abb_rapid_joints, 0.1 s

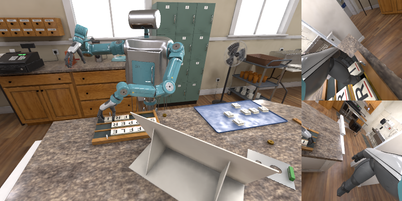R joints 68 73 -30 125 76 -97 42, 421 -342 314, 0 0 -100, 100 0 0, 96, tips 15 -12 123, 21 106 124, 4 106 125. L joints 51 6 -49 75 43 -66 -9, 541 -32 35, 3 -1 -100, -58 81 -2, 40, tips 15 -19 125, 21 -74 126, 4 -74 125. Torso joints 368. Base. Camera 1064 506 542, -80 -37 -48, -42 91 -1
T_ROB_R: MoveAbsJ [68.1,72.7,-29.9,125.1,75.9,-96.7,42.4], vmax, fine, tool0;
T_ROB_R: g_MoveTo 96.0;
T_ROB_R: Set_thumb [15.0,-12.0,123.1];
T_ROB_R: Set_index [21.2,105.6,124.3];
T_ROB_R: Set_middle [4.1,106.3,125.3];
T_ROB_L: MoveAbsJ [51.3,5.7,-48.7,75.1,42.5,-65.7,-9.5], vmax, fine, tool0;
T_ROB_L: g_MoveTo 39.9;
T_ROB_L: Set_thumb [14.9,-19.0,124.6];
T_ROB_L: Set_index [20.8,-73.7,125.6];
T_ROB_L: Set_middle [3.6,-74.1,125.3];
Set_torso [368.0];
Set_base [0.0,0.0,0.0];

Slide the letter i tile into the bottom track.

T_ROB_L: MoveAbsJ [49.6,9.1,-48.0,80.0,44.1,-68.2,-9.2], vmax, fine, tool0;
T_ROB_L: g_MoveTo 40.6;
T_ROB_L: Set_thumb [13.9,-18.4,124.7];
T_ROB_L: Set_index [20.8,-74.5,125.6];
T_ROB_L: Set_middle [3.7,-75.0,125.3];
Set_base [0.0,0.1,0.0];
